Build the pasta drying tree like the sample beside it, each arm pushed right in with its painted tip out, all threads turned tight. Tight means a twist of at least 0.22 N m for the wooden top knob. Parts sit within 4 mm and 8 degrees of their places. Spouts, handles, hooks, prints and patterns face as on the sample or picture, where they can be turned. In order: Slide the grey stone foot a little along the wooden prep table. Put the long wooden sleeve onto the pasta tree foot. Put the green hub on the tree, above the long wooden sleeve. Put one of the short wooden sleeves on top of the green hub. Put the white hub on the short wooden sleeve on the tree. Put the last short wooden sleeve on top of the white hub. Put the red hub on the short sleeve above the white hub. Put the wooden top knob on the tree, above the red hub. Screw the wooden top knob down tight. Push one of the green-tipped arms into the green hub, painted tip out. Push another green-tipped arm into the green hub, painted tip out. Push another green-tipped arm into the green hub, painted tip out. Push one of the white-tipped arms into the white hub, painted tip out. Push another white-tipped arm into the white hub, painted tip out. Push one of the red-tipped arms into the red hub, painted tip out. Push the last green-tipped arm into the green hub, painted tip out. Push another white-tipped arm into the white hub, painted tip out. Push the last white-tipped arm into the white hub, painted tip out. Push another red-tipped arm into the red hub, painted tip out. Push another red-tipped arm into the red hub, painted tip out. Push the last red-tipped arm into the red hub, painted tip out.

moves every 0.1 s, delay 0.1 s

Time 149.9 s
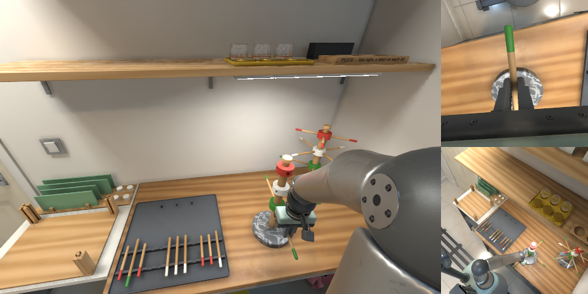C531 R555646345500600509400500498009e540529272 E491530

R500500507
R501500507500499500500e510502503
R505500506500493500500e513502503
R507500506500491500500
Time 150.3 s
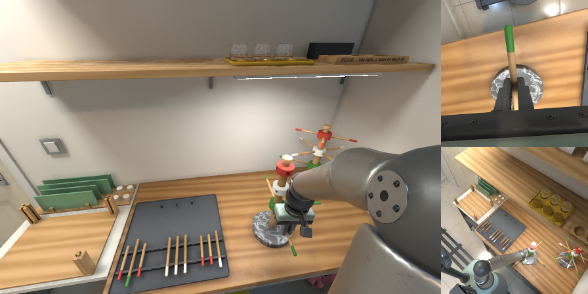C531 R556646348500600508400500498009e543530274 E491530

R494500505501508500500
R483500506501522500500
R498500505501501500500
R516500505501477500500
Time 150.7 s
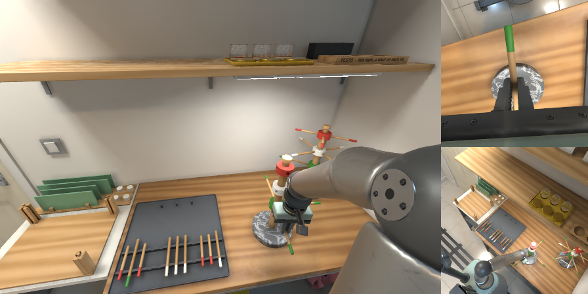C530 R554646349501600508400500508009e544530275 E491530

R504500505501496500500
R484500504500522500500
R496499504501504499500
R516500504501478500500
